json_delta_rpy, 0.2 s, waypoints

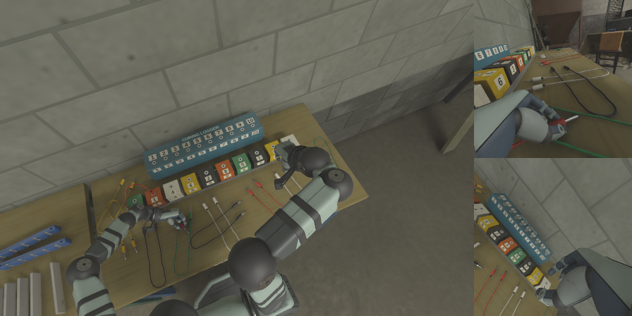R 390 -382 1234, 0 0 -100, 100 0 0, 15, tips 13 20 104, 12 59 106, 5 36 62, -8 34 55. L 461 24 812, -63 -22 -74, -32 95 -1, 2, tips 13 -28 105, 13 -49 106, 5 -37 59, -8 -34 53. Base. Camera 120 -172 1915, 45 -12 -89, -38 -92 -6

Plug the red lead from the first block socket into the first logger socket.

{"right": {"thumb": {"thumb_x": -0.7, "thumb_y": 0.2, "thumb_z": 0.8}, "index": {"index_x": -0.2, "index_y": 0.1, "index_z": 0.0}, "middle": {"middle_x": -0.1, "middle_y": 0.0, "middle_z": 0.1}, "ring": {"ring_x": 0.0, "ring_y": 0.0, "ring_z": 0.1}}, "left": {"position": {"x": 0.1, "y": 0.5, "z": -0.6}, "rotation": {"roll": 0.0, "pitch": 0.1, "yaw": 0.1}, "grip": 0.00, "thumb": {"thumb_x": 1.0, "thumb_y": -15.0, "thumb_z": -5.0}, "index": {"index_x": 2.5, "index_y": 15.0, "index_z": -5.0}, "middle": {"middle_x": 0.0, "middle_y": 0.0, "middle_z": -2.3}, "ring": {"ring_x": 0.0, "ring_y": 0.0, "ring_z": -2.0}}}
